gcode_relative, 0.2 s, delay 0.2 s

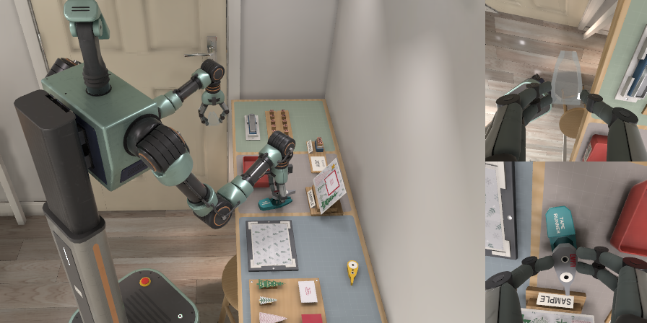R 510 -283 821, 0 0 -100, 50 87 0, 29, tips 0 -25 129, 12 22 131, -12 21 131. L 608 161 863, 0 1 -100, 81 -59 -1, 39, tips 0 29 145, 12 -28 146, -12 -28 146. Base. Camera -502 -1095 2111, 54 53 -66, 71 -71 1

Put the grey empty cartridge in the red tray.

T1 G91 G1 X7.3 Y15.1 Z1.2 A0.0 B0.0 C-20.0 S14.4
T2 G91 G1 X0.0 Y0.0 Z0.0 A0.0 B0.0 C0.0 S24.6
